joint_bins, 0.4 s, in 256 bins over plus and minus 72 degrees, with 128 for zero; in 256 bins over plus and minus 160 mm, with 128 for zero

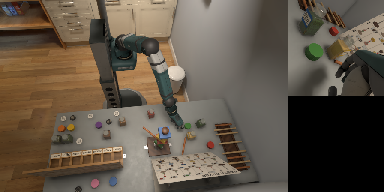R joints 60 53 95 -7 -6, 385 -540 47, -3 -6 -100, 57 -82 3, 13, tips 17 26 106, 18 64 107, 6 43 73. Torso joints 696. Base. Camera 74 -894 1115, 9 50 -86, 99 -12 3

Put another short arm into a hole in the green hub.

133 148 89 145 96 21 129 130 129 128 128 129 128 128 131 128 128 128 128
